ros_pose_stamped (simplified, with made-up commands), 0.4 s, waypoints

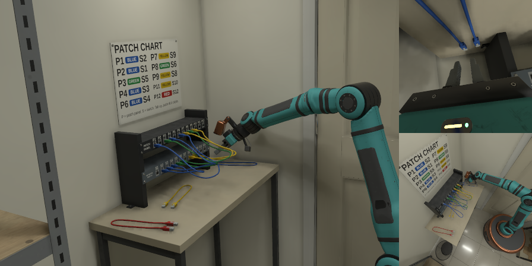R 917 -149 63, 74 20 -64, -26 97 0, 23. Camera -175 1374 599, 60 -76 -23, -79 -61 -6
pose: {position: {x: 0.9173, y: -0.1486, z: 0.0635}, orientation: {x: -0.117, y: 0.899, z: 0.057, w: 0.419}}
gripper: {position: 0.0229}

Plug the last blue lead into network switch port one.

pose: {position: {x: 0.9349, y: -0.1434, z: 0.0154}, orientation: {x: -0.118, y: 0.897, z: 0.055, w: 0.423}}
